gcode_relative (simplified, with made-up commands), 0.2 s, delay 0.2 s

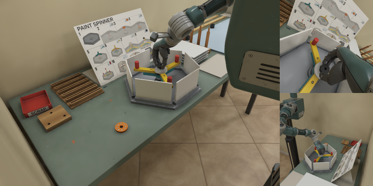R 443 -300 105, -1 1 -100, 89 -45 -1, 27, tips 17 24 124, 24 65 125, 6 67 125, -10 40 62, -21 39 56. Base. Camera 59 376 529, 48 -64 -60, -82 -57 -5

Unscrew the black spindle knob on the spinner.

G91 G1 X-0.1 Y-0.2 Z0.3 A-0.2 B-0.1 C14.6 S11.9
M100 (ring) 0.1 1.0 -1.7
M100 (little) -0.4 1.6 -1.5
